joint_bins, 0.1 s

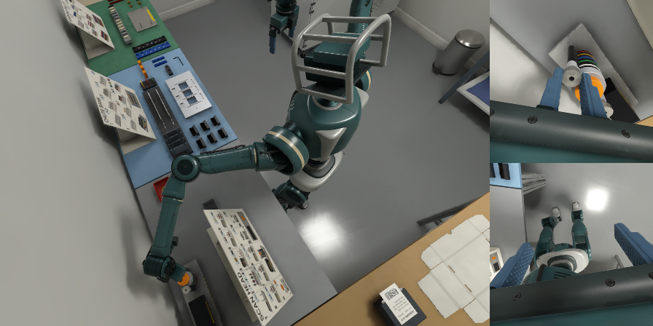R joints 153 35 -111 103 -38 99 -118, 324 -139 1352, 0 0 -100, 0 -100 0, 110. L joints 104 49 98 73 75 74 -14, 107 739 1027, 0 0 -100, -96 -27 0, 24. Torso joints 490. Base. Camera -145 578 2004, 32 -31 -90, -75 -66 -5

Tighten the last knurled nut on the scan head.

128 128 128 128 128 128 128 255 132 129 129 127 124 126 84 34 128 128 128 128
